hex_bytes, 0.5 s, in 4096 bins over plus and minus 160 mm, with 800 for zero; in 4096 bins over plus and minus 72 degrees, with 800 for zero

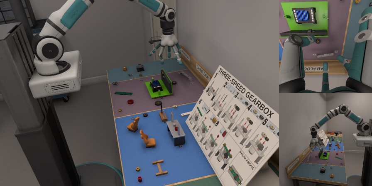R 112 562 1288, -1 100 -1, 70 1 71, 82, tips 0 -56 147, 113 -37 129, 27 37 146, -27 37 146, -111 -36 131. Base. Camera 709, -6 52 85, 99 11 0

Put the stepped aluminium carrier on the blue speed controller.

66DB9DC0B7FD7FBA38B858008DB78980080080079B77A77D86377F77C800800800800800800
